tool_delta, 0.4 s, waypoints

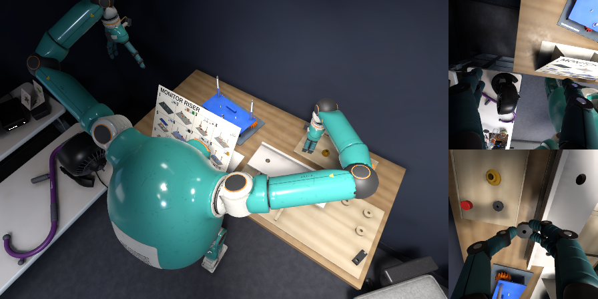R 328 913 594, -1 100 1, -38 1 -92, 18, tips 0 -18 145, 12 16 146, -12 18 146. L -406 659 853, 0 100 -1, 88 -1 -48, 126, tips 0 75 145, 12 -74 147, -12 -74 147. Base. Camera 1876, -2 84 54, 100 3 0

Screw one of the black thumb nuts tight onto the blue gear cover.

R355490477499499473485t500513495i500490497m500488496 L500500501500500500500
